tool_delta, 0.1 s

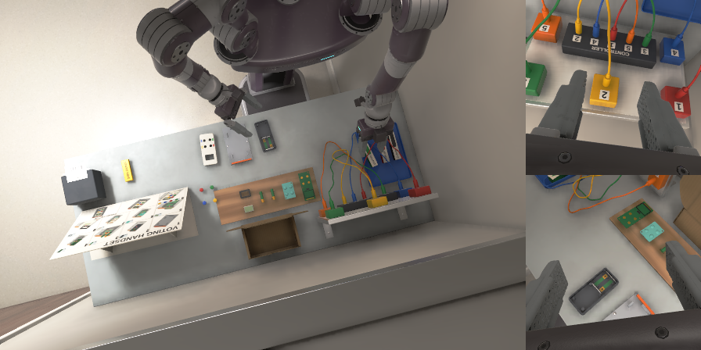R -24 1108 271, 68 63 -38, -30 -23 -93, 94. L 353 1109 177, 14 83 -55, 97 0 24, 50. Base. Camera 1396, 1 100 9, 100 -1 0

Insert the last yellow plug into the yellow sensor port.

R500500500500500500500 L503500497500501500500 B500500500
